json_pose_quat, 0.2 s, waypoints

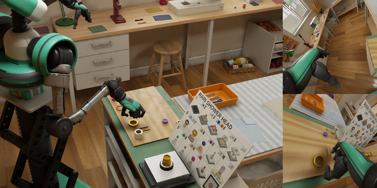R 294 -391 67, 0 1 -100, 48 -88 -1, 30, tips 16 16 108, 16 78 108, 6 43 74, -10 40 66, -22 39 59. L 453 88 404, 0 0 -100, -100 0 0, 96, tips 15 12 123, 21 -106 124, 4 -106 125, -13 -107 122, -28 -104 102. Base. Camera -844 -1313 1189, 66 50 -56, 61 -80 0
{"right": {"position": [0.294, -0.391, 0.067], "rotation": [0.004, -0.969, -0.245, -0.001], "gripper": 0.030, "thumb": [0.016, 0.016, 0.108], "index": [0.016, 0.078, 0.108], "middle": [0.006, 0.043, 0.074], "ring": [-0.010, 0.040, 0.066], "little": [-0.022, 0.039, 0.059]}, "left": {"position": [0.453, 0.088, 0.404], "rotation": [0.000, -0.707, 0.707, 0.001], "gripper": 0.096, "thumb": [0.015, 0.012, 0.123], "index": [0.021, -0.106, 0.124], "middle": [0.004, -0.106, 0.125], "ring": [-0.013, -0.107, 0.122], "little": [-0.028, -0.104, 0.102]}, "base": [0.000, 0.000, 0.000]}

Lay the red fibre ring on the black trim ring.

{"right": {"position": [0.319, -0.341, 0.057], "gripper": 0.031, "thumb": [0.016, 0.015, 0.107], "index": [0.015, 0.079, 0.108], "little": [-0.021, 0.039, 0.060]}}
